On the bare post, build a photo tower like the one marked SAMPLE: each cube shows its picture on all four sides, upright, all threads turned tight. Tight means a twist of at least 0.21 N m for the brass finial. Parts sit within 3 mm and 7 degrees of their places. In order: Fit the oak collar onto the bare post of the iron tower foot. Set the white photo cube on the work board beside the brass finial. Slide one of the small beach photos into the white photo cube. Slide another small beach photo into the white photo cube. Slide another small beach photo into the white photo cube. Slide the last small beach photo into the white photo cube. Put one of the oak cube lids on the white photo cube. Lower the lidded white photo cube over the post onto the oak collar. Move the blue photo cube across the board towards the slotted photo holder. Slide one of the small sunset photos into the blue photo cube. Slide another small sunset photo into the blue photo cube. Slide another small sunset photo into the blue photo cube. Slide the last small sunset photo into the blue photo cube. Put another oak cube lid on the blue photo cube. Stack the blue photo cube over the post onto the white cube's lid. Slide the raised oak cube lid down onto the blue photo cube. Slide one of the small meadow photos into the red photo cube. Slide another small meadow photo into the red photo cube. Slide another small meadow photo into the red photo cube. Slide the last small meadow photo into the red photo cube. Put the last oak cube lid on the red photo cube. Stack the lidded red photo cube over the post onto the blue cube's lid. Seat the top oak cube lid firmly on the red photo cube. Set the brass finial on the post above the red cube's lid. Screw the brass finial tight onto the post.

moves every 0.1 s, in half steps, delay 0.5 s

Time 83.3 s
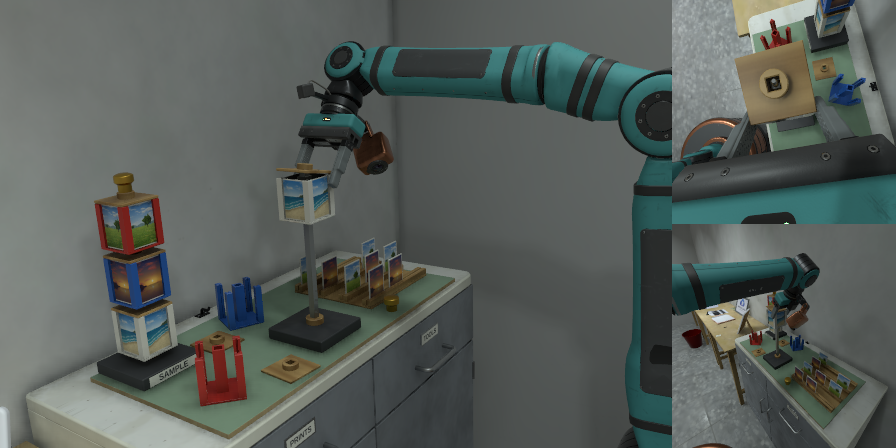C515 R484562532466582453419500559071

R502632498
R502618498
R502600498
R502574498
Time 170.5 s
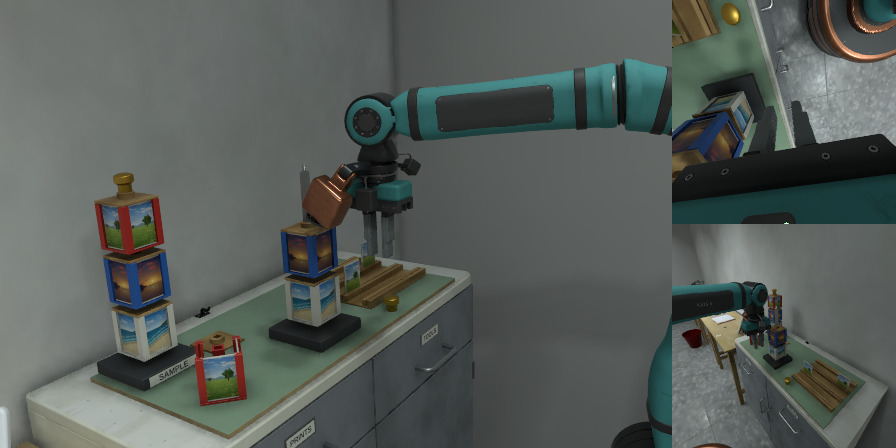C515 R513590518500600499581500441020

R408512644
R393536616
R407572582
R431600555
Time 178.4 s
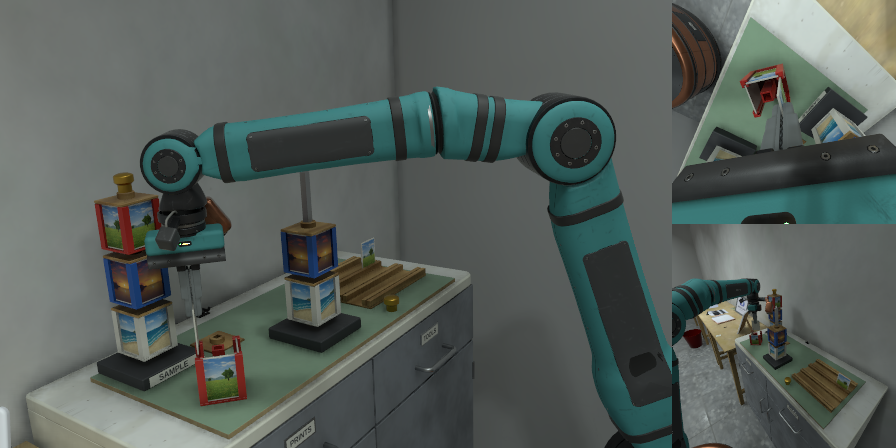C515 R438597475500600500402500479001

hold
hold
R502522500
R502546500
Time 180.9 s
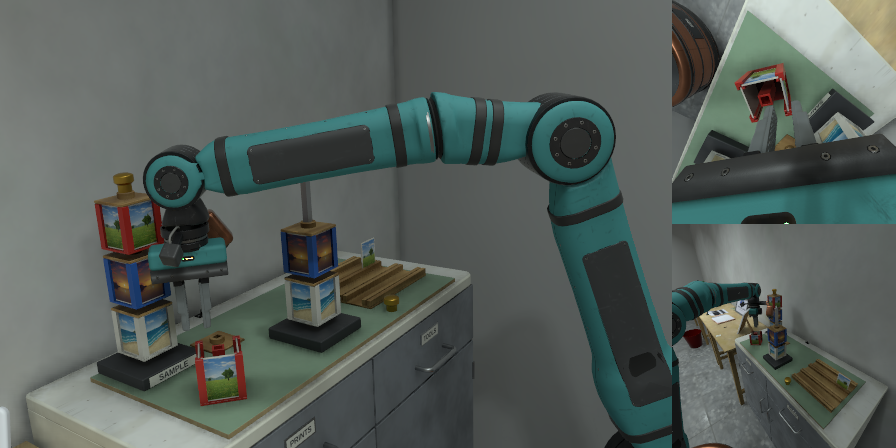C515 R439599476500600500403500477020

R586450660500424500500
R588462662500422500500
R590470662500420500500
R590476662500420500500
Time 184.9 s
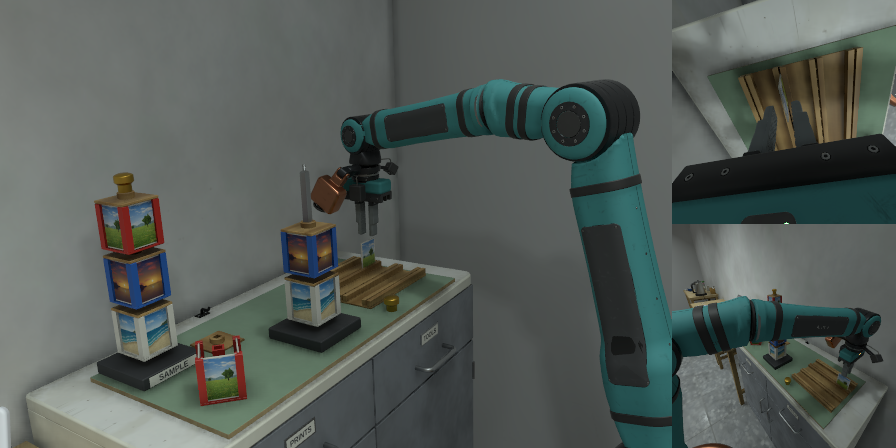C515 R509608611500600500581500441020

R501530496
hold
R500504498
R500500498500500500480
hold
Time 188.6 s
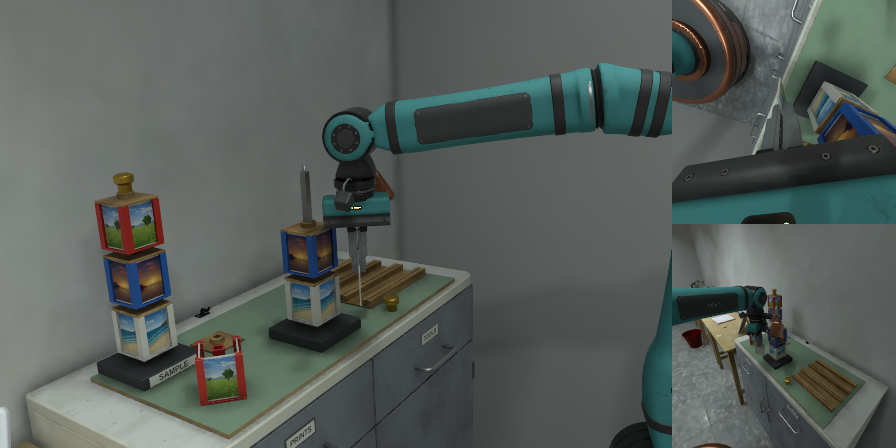C515 R499595510500600501400500507001

R349496433498598502500
R369496443498584502500
R404506459500562502500
R440518475500540502500
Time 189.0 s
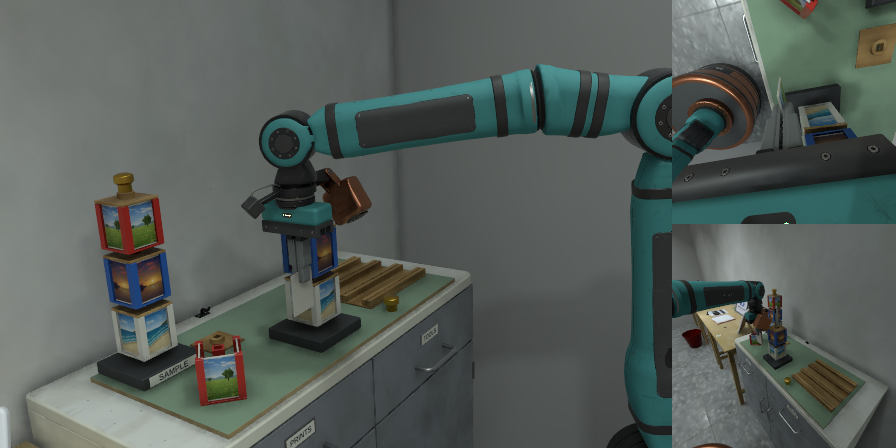C515 R475594498501600501421500561001

R470522487
R487516495
R496508499
hold
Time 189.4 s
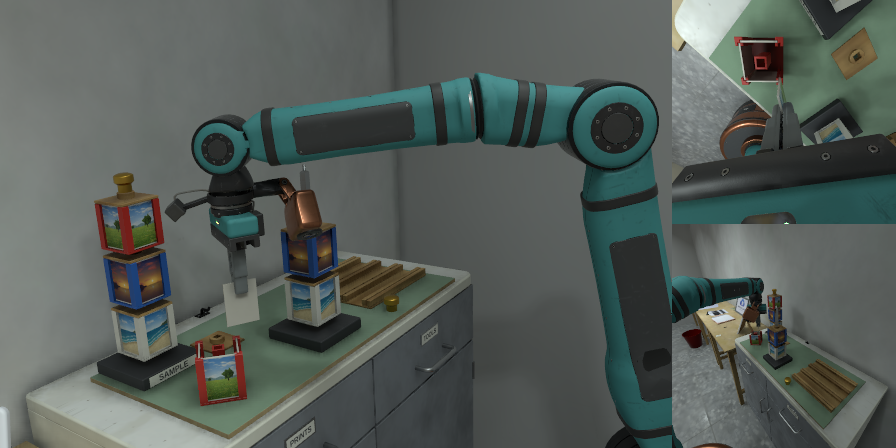C515 R452594487500600500462500592001

hold
hold
hold
hold
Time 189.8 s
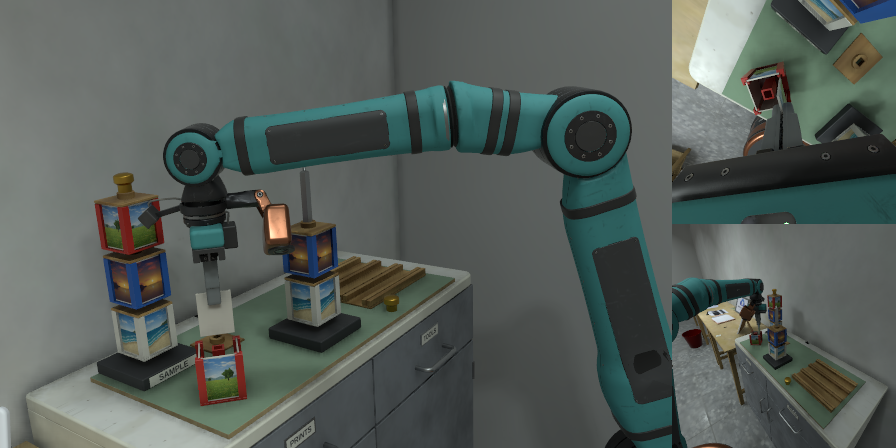C515 R444596484500600501478499598001

R502498502
R503498505
hold
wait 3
R502500500
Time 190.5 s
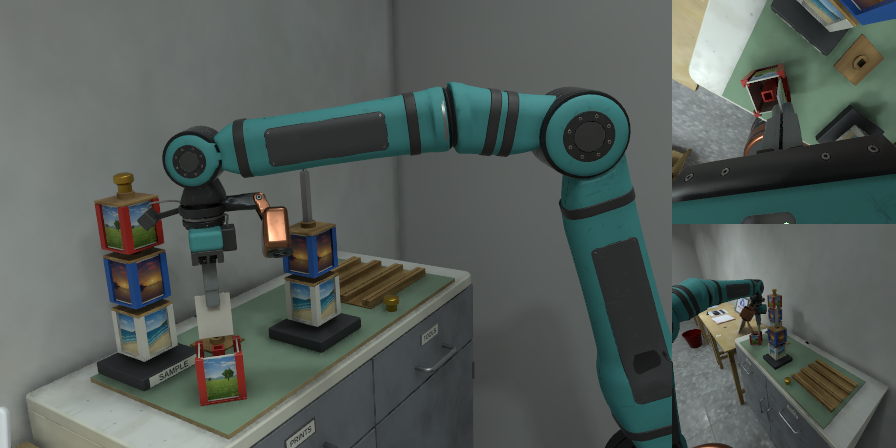C515 R444597484500600500478500598001

R502502500
R502510500
R502514500
R502514500
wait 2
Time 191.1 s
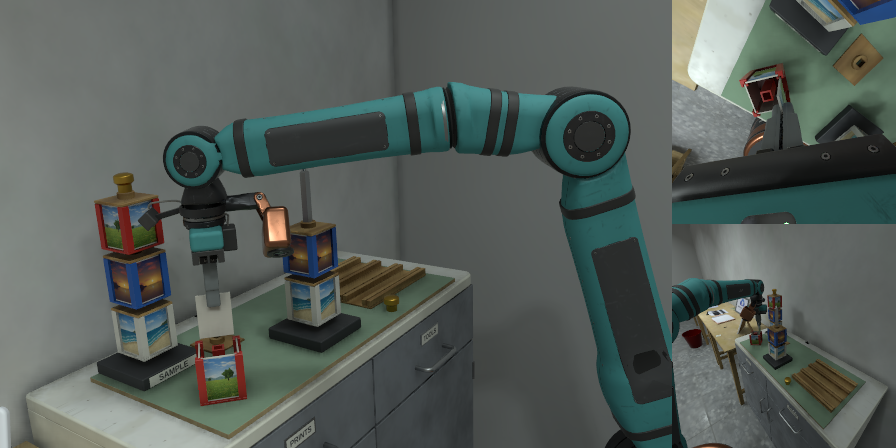C515 R444597484500600500478500598001

hold
hold
R504522501
R504546501
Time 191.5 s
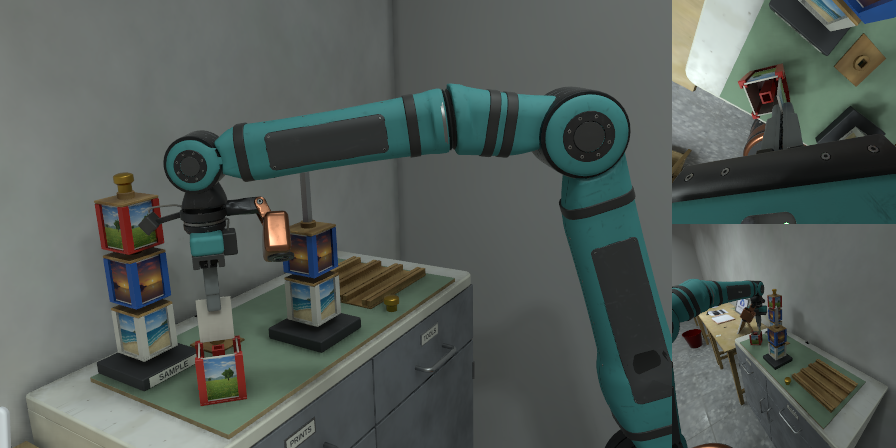C515 R444599484500600500478500598001

R504572501
R502582502
R502576500
R502560500
R502538500
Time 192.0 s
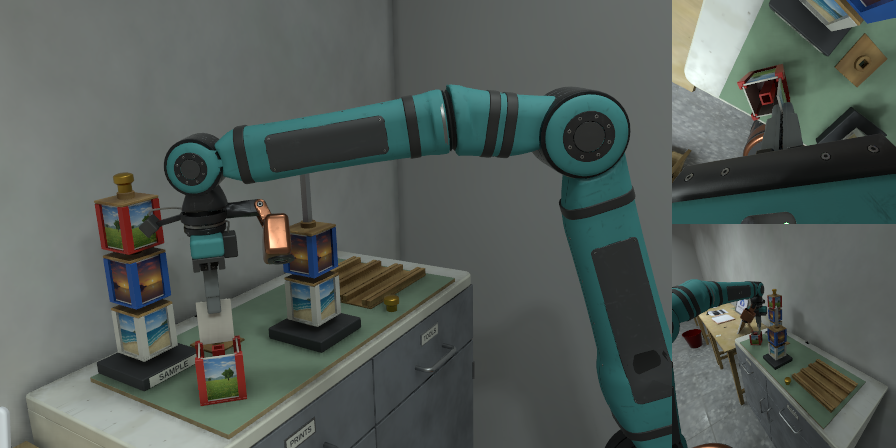C515 R444600484500600500478500598001

R502518500500502500512
hold
hold
hold
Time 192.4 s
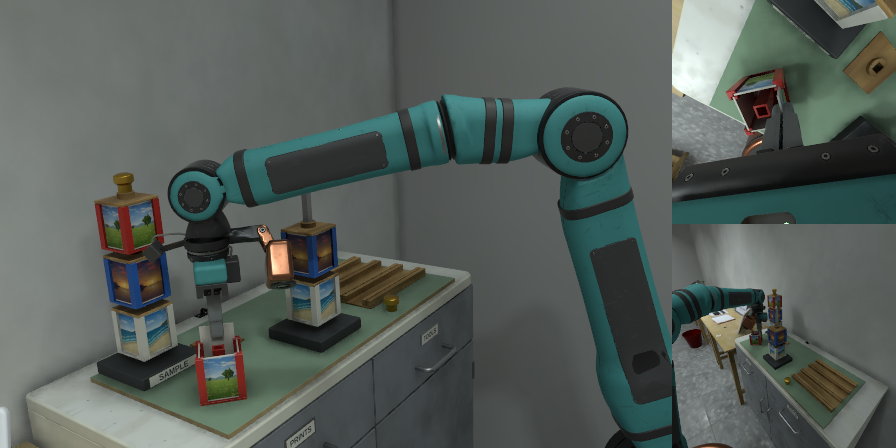C515 R444611484500600500478500598001

hold
hold
hold
R502464500
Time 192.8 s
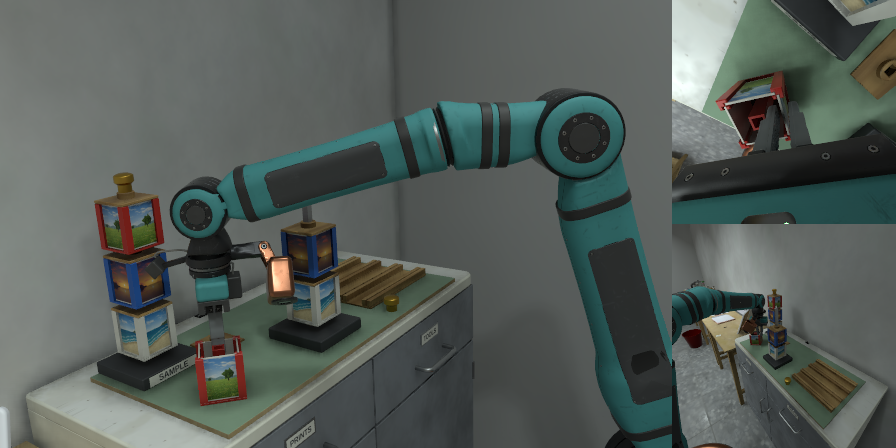C515 R444617484500600500479500598013

R504430501500498500500
R503388505500490500500
R502372509500478500529
R498390518500452500500
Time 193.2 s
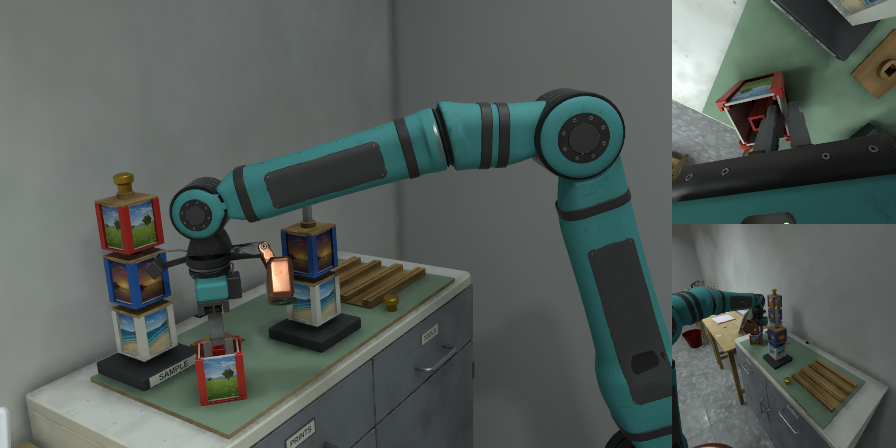C515 R444617484500600500479500598013

R496424528500424500500
R494470538500394500500
R492504545500374500500
R490526549500364500500
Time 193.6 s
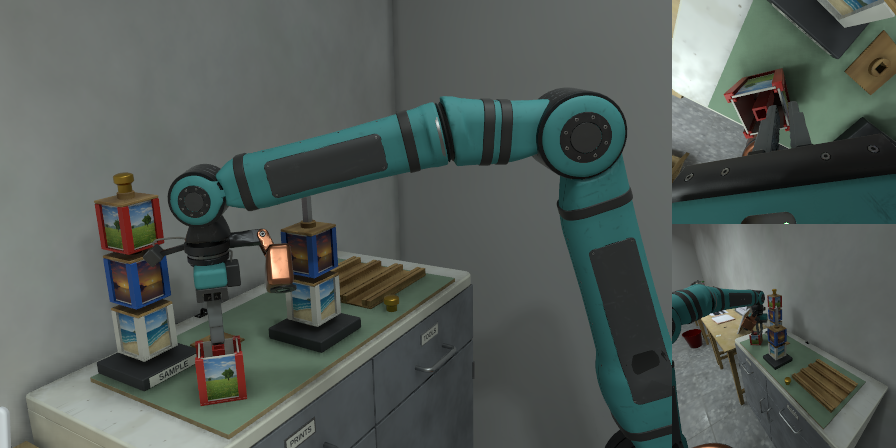C515 R444609484500600500478500598013

R489538553500360500500
R489546561500358500500
R487556571500360500500
R483568588502366500500
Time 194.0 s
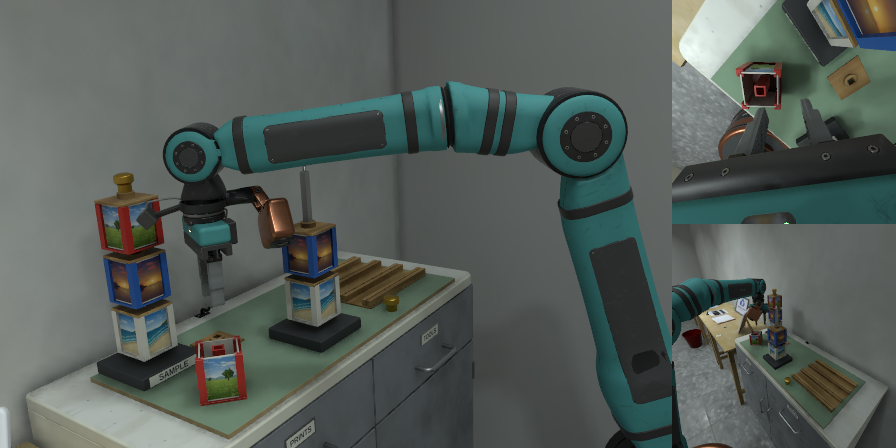C515 R444596487500600500449500586042

R478580602502378500500
R477584608502402502500
R477584606500428502500
R483572590500456502500
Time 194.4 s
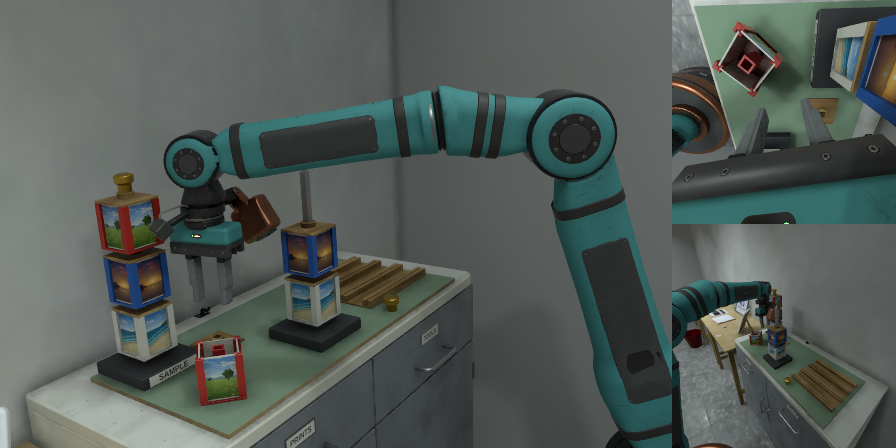C515 R442600495500600500405500531042

R487556571
R492534545
hold
hold
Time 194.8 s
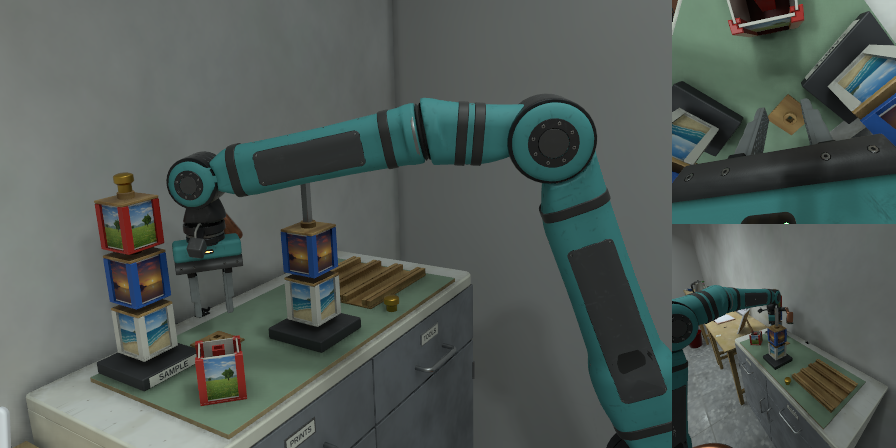C515 R438612509501600500406501467042

hold
hold
hold
hold
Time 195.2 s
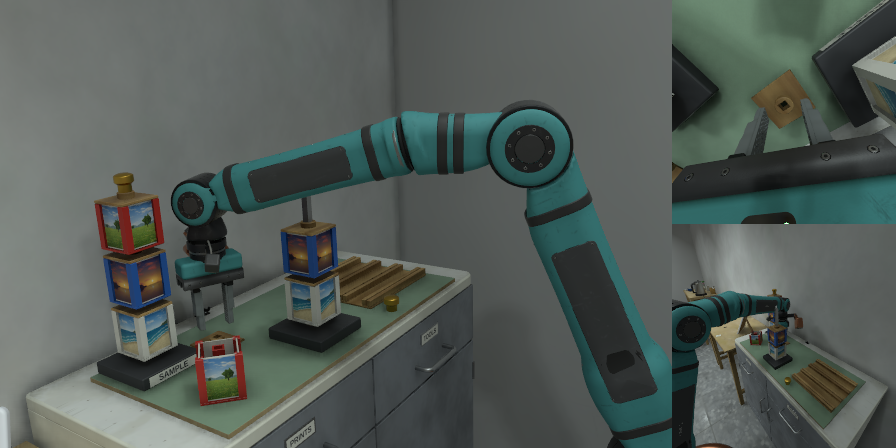C515 R436622521500600499414500449042

hold
R501498496
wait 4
R502514500
R502530498
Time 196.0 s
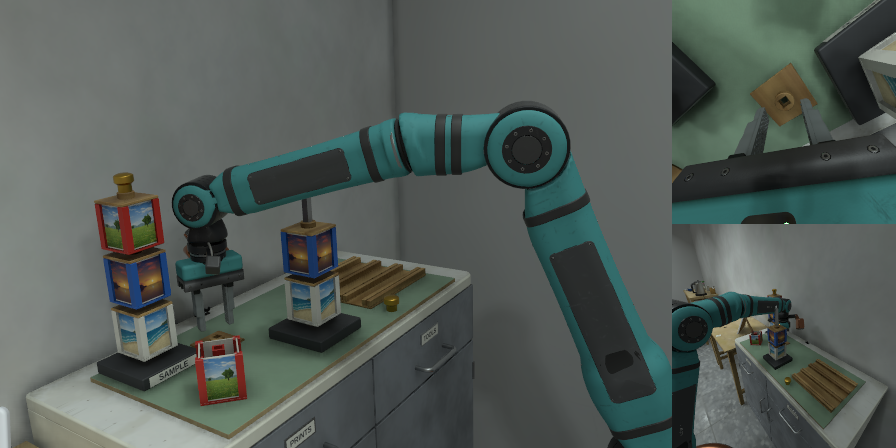C515 R435623522500600500414500449042

R502540498
R502538498
R502526498
hold
hold
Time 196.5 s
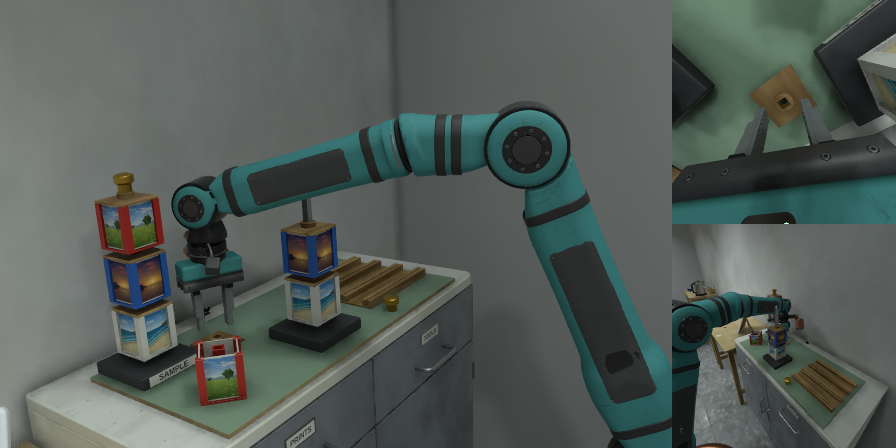C515 R435623522500600500414500449042

R502500500500500500460
R502498500500500500460
R502498500500500500461
hold
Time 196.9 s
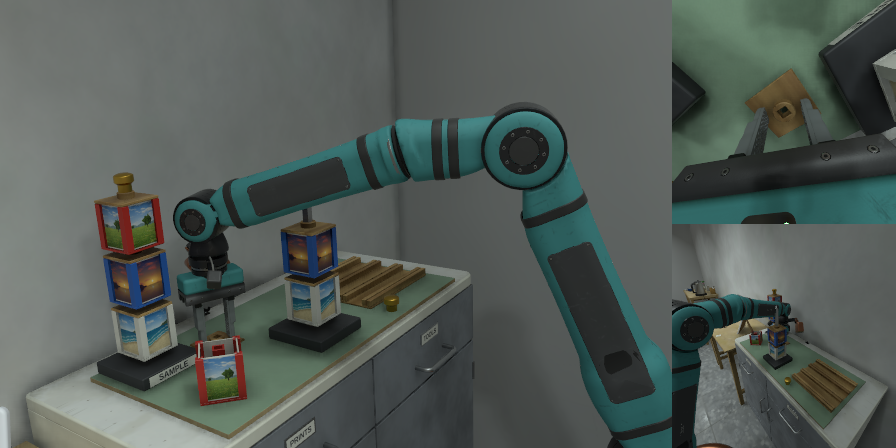C515 R435629522500600500414500449042

hold
hold
R500464498
R502432492500502500500
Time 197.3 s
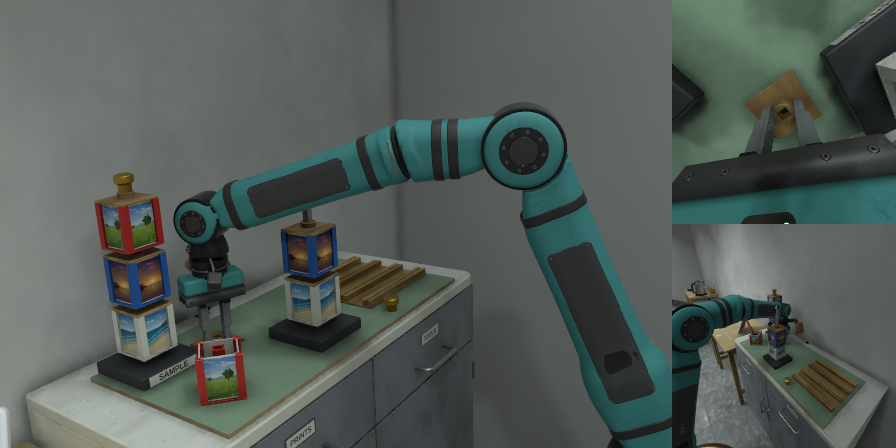C515 R435630522500600500414500449026

R508400471500512500500
R516388444500526500500
R524392407500542500500
R530402378500554500500
R533422354500564500500
R536442344500570500500
